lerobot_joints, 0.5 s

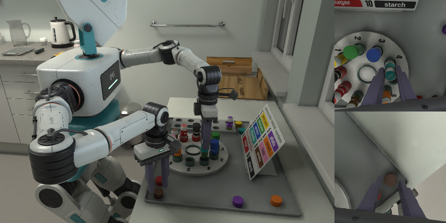R joints 98 64 -100 127 -89 85 -68, 358 -255 47, 0 0 -100, -77 -64 0, 40. L joints 103 -8 -101 55 -72 87 -108, 503 -80 107, -1 0 -100, 17 -98 0, 27. Torso joints 256. Base. Camera 490 -912 642, -13 89 -44, 99 14 -1
{"right_j1.pos": 97.8, "right_j2.pos": 64.2, "right_j3.pos": -100.0, "right_j4.pos": 127.0, "right_j5.pos": -89.0, "right_j6.pos": 85.5, "right_j7.pos": -67.6, "right_grip.pos": 31, "left_j1.pos": 102.9, "left_j2.pos": -8.5, "left_j3.pos": -100.8, "left_j4.pos": 55.1, "left_j5.pos": -71.9, "left_j6.pos": 87.2, "left_j7.pos": -108.1, "left_grip.pos": 21, "t1.pos": 256.4, "forward.pos": 0.0, "left.pos": 0.0, "turn_left.pos": 0.0}

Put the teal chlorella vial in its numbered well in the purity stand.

{"right_j1.pos": 97.0, "right_j2.pos": 63.2, "right_j3.pos": -102.1, "right_j4.pos": 126.3, "right_j5.pos": -91.0, "right_j6.pos": 83.3, "right_j7.pos": -67.3, "right_grip.pos": 31, "left_j1.pos": 100.8, "left_j2.pos": -8.6, "left_j3.pos": -103.2, "left_j4.pos": 55.6, "left_j5.pos": -72.4, "left_j6.pos": 84.1, "left_j7.pos": -107.9, "left_grip.pos": 16, "t1.pos": 257.4, "forward.pos": 0.0, "left.pos": 0.0, "turn_left.pos": 0.0}
